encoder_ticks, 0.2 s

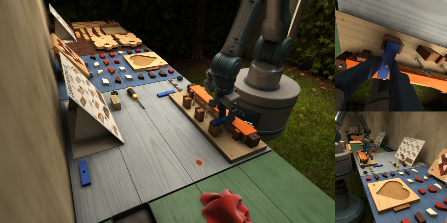R joints 3 25 129 0 42 -161, 377 -17 93, -26 1 -97, -36 -93 9, 25. Torso joints 173. Base. Camera 1054 260 597, -62 -53 -58, -66 75 3
2078,2330,3511,2042,2520,221,25,173,0,0,2048

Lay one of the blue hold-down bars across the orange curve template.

2079,2337,3512,2042,2512,220,0,173,0,0,2048
